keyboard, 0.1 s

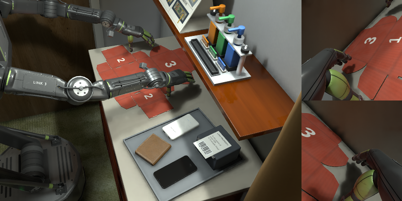R 137 950 994, 26 94 21, 75 -33 57, 96, tips 15 -13 123, 21 106 124, 4 106 125, -13 107 122, -28 104 102. L -34 947 1278, 34 94 -2, -94 34 6, 96, tips 15 12 123, 21 -106 124, 4 -106 125, -13 -107 122, -28 -104 102. Base. Camera 1781, 1 72 69, 100 -1 0

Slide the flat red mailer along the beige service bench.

-
